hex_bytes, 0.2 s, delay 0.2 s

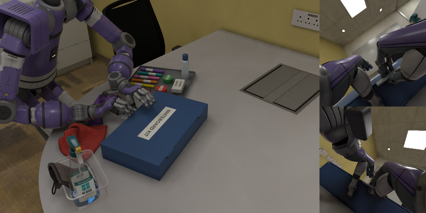R -156 773 1108, 89 42 -16, 41 -91 -6, 1, tips 15 39 124, 20 54 125, 5 55 125, -12 53 121. L -102 769 1117, 50 63 -60, -41 78 47, 96, tips 15 16 121, 21 -104 125, 4 -106 125, -12 -107 122. Base. Camera 847, -2 56 83, 100 4 0

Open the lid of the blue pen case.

7FD85C7D6800800800FFF8008008008008008008008008008008008007FF7F88078008008000CE800800800800800800800800800800800800800800800
